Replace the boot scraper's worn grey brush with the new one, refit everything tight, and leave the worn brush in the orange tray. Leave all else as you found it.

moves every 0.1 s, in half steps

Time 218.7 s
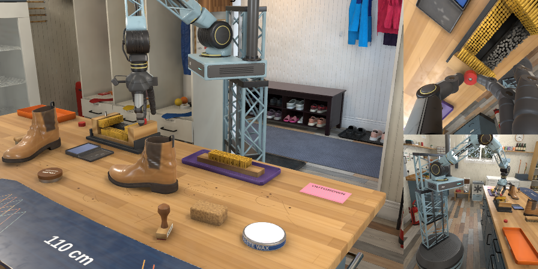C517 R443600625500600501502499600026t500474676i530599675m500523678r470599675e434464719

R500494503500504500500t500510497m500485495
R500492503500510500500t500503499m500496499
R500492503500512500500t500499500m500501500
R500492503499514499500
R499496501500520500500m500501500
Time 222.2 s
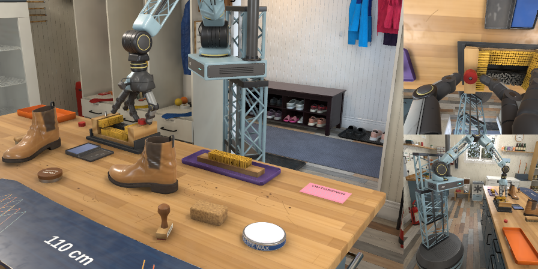C517 R443599625501600500428500569040t500467676i530625656m500530678r470625657e501452688

R500500500501600501500
R499502501501600501500
R499500501501600501500
R500500500501600501500
R500500500501598501500e548528476
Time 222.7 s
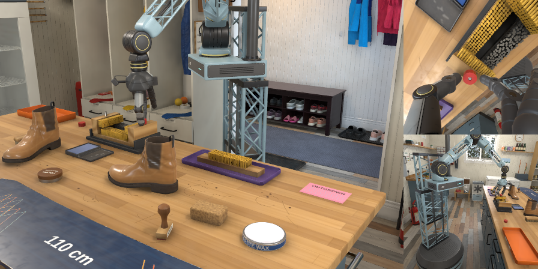C517 R443599625501600500510500599040t500467676i530625656m500530678r470625657e512457682

R500500500501598501500
R501500501501596501500
R499500501501586501500
R499502501501574501500
R497500500501548501500
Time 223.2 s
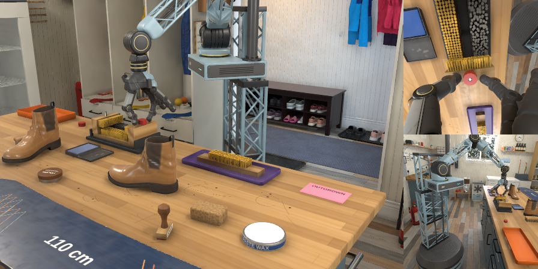C517 R443599625500600500577500564040t500467676i530625656m500530678r470625657e522464677

R500500500
hold
hold
Rt500501500m500499500
Rt500505500m500495500
hold
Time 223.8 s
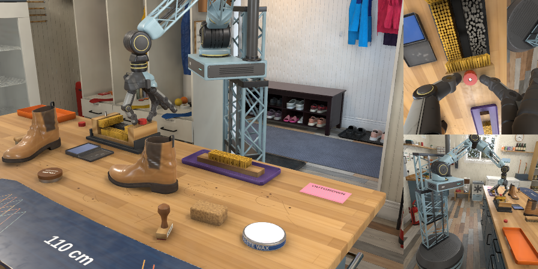C517 R443599625500600500579500562038t500468676i530625656m500529678r470625657e523465677

Rt500505500m500495500
Rt500505500m500495500
Rt500501500m500495500
Rt500502499m500498499
Rt500507498i500496503m500490497r500496503
Rt500513496i500493506m500483494r500493506
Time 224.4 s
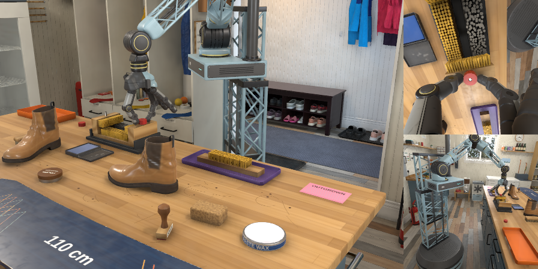C517 R443599625500600500579500562029t500472676i530625657m500524678r470625657e523465677

Rt500516495i500493506m500479492r500492506
Rt500515495i500492506r500492506
R501498501499478499500t500515495i500492506m500478492r500492506
R501498501499450499500i500492506r500492505
R500498503499426499500i500492505r500492505
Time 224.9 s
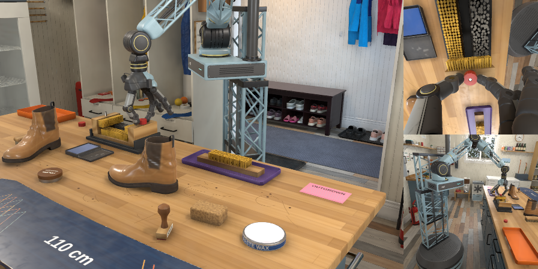C517 R443599625501600500568500574026t500473676i530612667m500522678r470611667e521463678

R500498500500412500500i500492505m500479492r500492505e471478514
R500498500500404500500i500492505r500492505
R501498501499400499500i500492505r500492504
R501498501499400499500i500492504r500491504
R501498501499400499500
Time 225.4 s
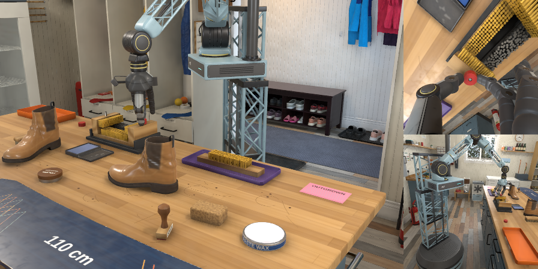C517 R442599625500600500489500599026t500474676i530600674m500522678r470599674e511457682

R501498501499400499500
R501498501499398499500i500497501r500498502e460482520
R501496501499396499500
R501498501499396499500
R501498501499396499500
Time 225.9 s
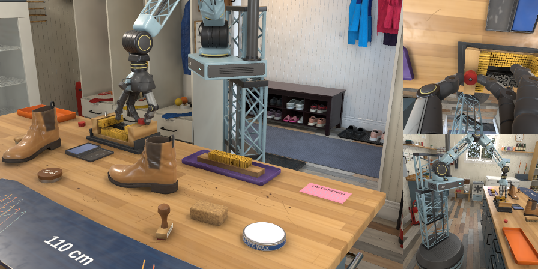C517 R442599625499600500414499551025t500474676i530595676m500522678r470595676e500452688

R503496503499396499500
R503496503500396497500
R503498503500394497500
R503498503499394499500
R503496503499396499500
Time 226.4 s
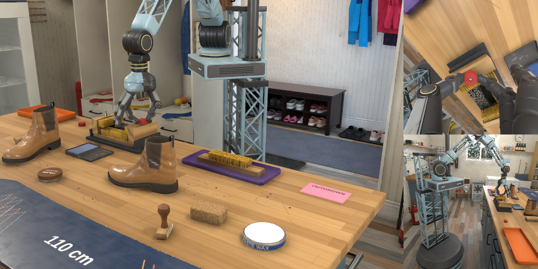C517 R443599625499600500409499459026t500474676i530595676m500523678r470595677e488449694

R503496503500396497500
R501496501500396497500e459496522
R500496503499396499500
R503496503499396499500
R500496503501394499500
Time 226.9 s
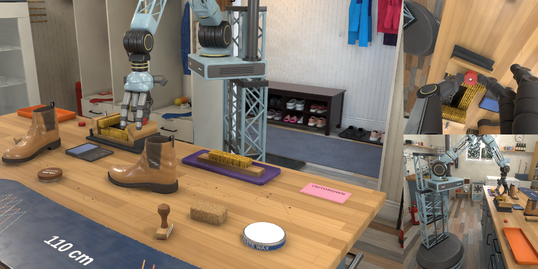C517 R443599625499600499479499402026t500474676i530595676m500523678r470595677e477448700

R500496503501394499500
R501496501499396499500
R500496503499396499500
R500494503500396500500
R501494501500396500500
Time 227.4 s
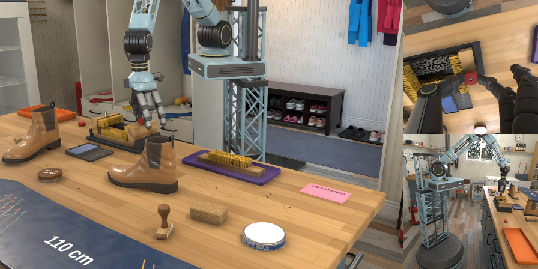C517 R443599625500600499568500426026t500474676i530595676m500523678r470595677e464450706

R501494501500396497500
R500494503500396497500
R500496503500396500500
R501494501499396501500e463512520
R501494501499398499500
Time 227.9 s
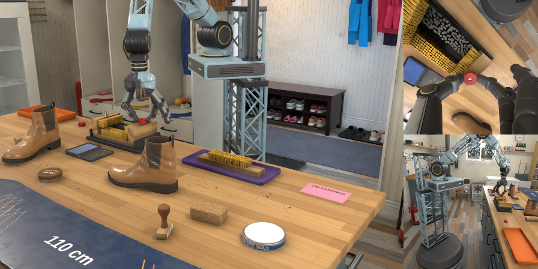C517 R443599625500600500599500512026t500474676i530595676m500523678r470595677e452453711

R499494501499400499500
R499494501499400499500
R500494500500400500500
R500494500500402500500
R500494500499402499500
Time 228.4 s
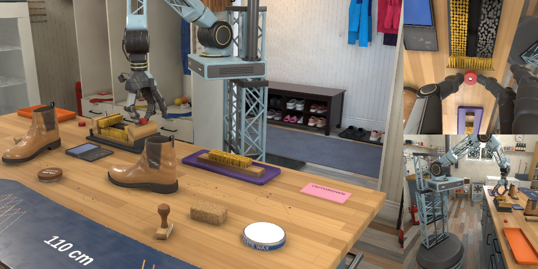C517 R443599625500600501552499585026t500474676i530595676m500523678r470595677e440460717

R499492501499412499500
R500494500499426499500
R501494501499456501500e477514514
R501492501499482501500
hold
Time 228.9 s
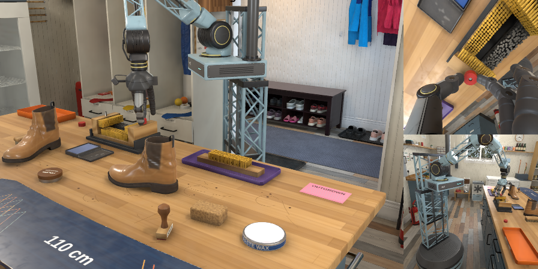C517 R443599625500600500501500600026t500474676i530595676m500523678r470595677e433465720

hold
R501498501500500500500
hold
hold
hold
R500498500
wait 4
R500496503500504500500t500507498m500489496
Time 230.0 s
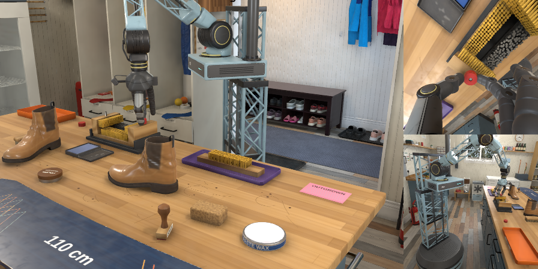C517 R443600625500600501501499600026t500474676i530595676m500523678r470595677e433465720

R500492503500508500500t500501500m500499500
R500492503499512499500t500499500m500501500
R500494500499514499500
R499498501500520500500t500500499m500500499
R500500500501532501500t500500499m500501499
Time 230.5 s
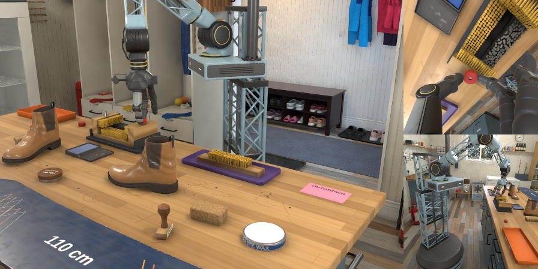C517 R443599625501600500510500600030t500472676i530595676m500525679r470595677e434464720

R501500501501558501500t500495500i500502499m500505500r500502499
R501498501500582500500t500493500i500515492m500507500r500516491
R500500500500596500500t500495500i500517491m500505500r500522487
R499500501500598500500t500499500i500516490m500502500r500522486
R500500500501600501500i500515489r500515489
